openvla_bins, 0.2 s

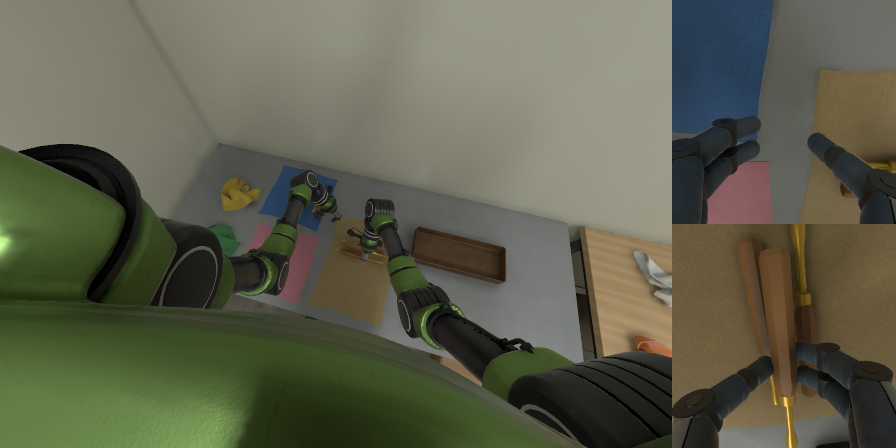R 121 104 976, 2 39 92, 33 -87 37, 15, tips 0 -16 145, 12 16 147, -12 16 146. L -40 -26 1025, 0 41 91, 95 28 -12, 39, tips 0 29 146, 12 -28 147, -12 -27 146. Base. Head 18 66. Camera 1792, 0 -41 -91

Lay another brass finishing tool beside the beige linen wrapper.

120 124 131 127 126 127 0 128 128 128 128 128 128 128 128 128 128 128 128 128 128 128 80 128 128 128 128 128 128 128 128 128 128 128 128 128 128
